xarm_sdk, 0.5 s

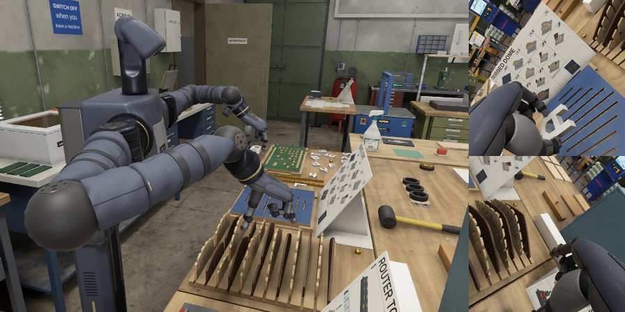R 427 -287 272, 0 0 -100, 96 30 0, 72, tips 15 -12 123, 15 106 124, 6 43 74, -10 40 66, -21 39 60. L 423 292 273, 6 18 -98, -96 30 0, 21, tips 15 -22 124, 15 -70 126, 6 -45 63, -10 -43 56, -22 -42 51. Base. Camera 349 -948 653, -1 95 -32, 100 2 2
right.set_servo_cartesian([426.9, -287.5, 271.7, -179.9, 0.3, 107.2])
right.set_gripper_position(634)
right.move_thumb(15.1, -12.3, 123.0)
right.move_index(15.3, 105.6, 123.8)
right.move_middle(6.0, 43.2, 74.4)
right.move_ring(-9.6, 40.2, 66.0)
right.move_little(-20.9, 38.9, 59.8)
left.set_servo_cartesian([423.4, 291.5, 272.8, -180.0, 11.1, -107.2])
left.set_gripper_position(183)
left.move_thumb(15.3, -21.6, 124.4)
left.move_index(15.2, -69.8, 125.7)
left.move_middle(6.4, -44.7, 63.1)
left.move_ring(-9.9, -43.2, 56.2)
left.move_little(-21.8, -41.5, 50.7)
base.move(0.0, 0.0, 0.0)

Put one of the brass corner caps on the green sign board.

right.set_servo_cartesian([426.2, -288.0, 271.6, -180.0, 0.3, 107.2])
right.move_thumb(14.9, -12.0, 123.1)
right.move_index(15.6, 105.6, 124.2)
right.move_middle(5.7, 43.3, 74.9)
right.move_ring(-9.7, 40.3, 66.0)
right.move_little(-20.7, 38.9, 59.6)
left.set_servo_cartesian([423.1, 291.3, 273.1, -180.0, 11.2, -107.2])
left.set_gripper_position(49)
left.move_thumb(15.3, -31.4, 122.7)
left.move_index(16.2, -59.3, 123.6)
left.move_middle(6.5, -44.8, 63.0)
left.move_ring(-10.0, -43.4, 56.1)
left.move_little(-21.5, -41.6, 50.6)
base.move(0.0, 0.0, 14.5)
